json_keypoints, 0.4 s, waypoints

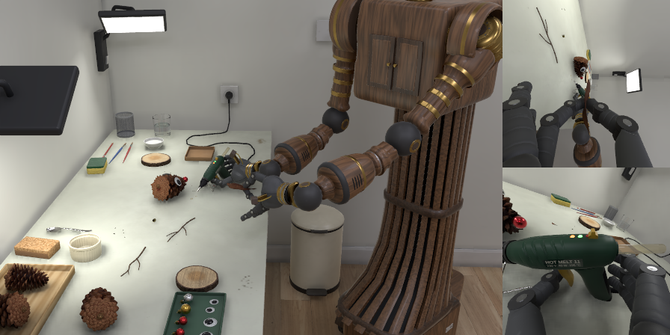R 441 -509 36, 17 -95 -27, -84 -28 46, 66, tips 0 -43 145, 23 41 147, 0 41 146, -23 41 147. L 640 -134 162, 4 -98 -22, -11 -22 97, 0, tips 0 8 144, 23 -86 142, 0 -6 147, -23 -86 142. Camera 1637 986 860, -62 -68 -39, -74 67 0
{"right": {"points": [420.4, -395.1, 68.6, 477.0, -496.5, 16.1, 404.7, -520.9, 55.4], "thumb": [0.0, -42.6, 144.7], "index": [23.0, 40.8, 146.7], "middle": [0.0, 40.9, 146.4], "ring": [-23.0, 41.4, 146.7]}, "left": {"points": [635.5, -17.1, 188.2, 638.9, -136.3, 171.9, 641.1, -132.0, 152.5], "thumb": [0.0, 7.9, 144.3], "index": [23.0, -85.5, 141.9], "middle": [0.0, -5.9, 146.5], "ring": [-23.0, -85.5, 141.9]}}

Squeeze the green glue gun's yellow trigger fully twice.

{"right": {"points": [418.7, -391.0, 67.8, 476.4, -492.1, 14.7, 401.9, -517.2, 55.2], "thumb": [0.0, -44.1, 144.7], "index": [23.0, 42.1, 146.7], "middle": [0.0, 42.2, 146.4], "ring": [-23.0, 42.5, 146.6]}, "left": {"points": [635.8, -16.3, 187.7, 639.1, -135.6, 171.4, 641.3, -131.2, 152.0], "thumb": [0.0, 2.4, 141.7], "index": [23.0, -85.4, 142.0], "middle": [0.0, 2.1, 142.5], "ring": [-23.0, -85.4, 142.0]}}
